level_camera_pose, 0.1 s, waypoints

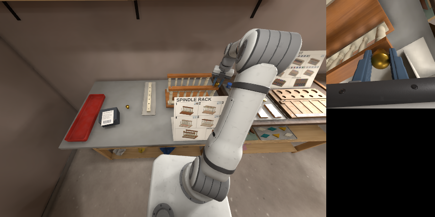R 368 487 593, 0 100 0, 90 0 -43, 26. Base. Camera 706, 0 79 62, 100 0 0
R592622398500600500590500457026 B500500500

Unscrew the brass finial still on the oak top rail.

R592622398500600500590500544000
